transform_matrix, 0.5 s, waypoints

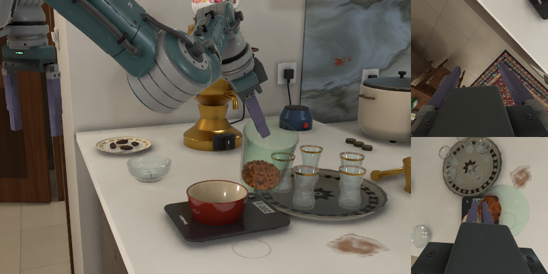R 458 -343 203, 50 -20 -84, -73 -63 -28, 8. L 242 -1 219, 0 0 -100, 0 -100 0, 80. Camera -350 -593 419, 88 40 -27, 41 -91 1
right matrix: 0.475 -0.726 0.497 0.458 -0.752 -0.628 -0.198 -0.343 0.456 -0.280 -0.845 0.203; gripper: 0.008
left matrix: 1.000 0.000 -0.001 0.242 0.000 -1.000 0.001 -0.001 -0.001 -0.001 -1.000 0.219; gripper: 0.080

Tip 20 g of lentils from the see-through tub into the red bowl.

right matrix: 0.292 -0.638 0.713 0.490 -0.879 -0.472 -0.063 -0.284 0.377 -0.608 -0.699 0.220; gripper: 0.000
left matrix: 1.000 0.000 0.000 0.242 0.000 -1.000 0.000 -0.001 0.000 0.000 -1.000 0.219
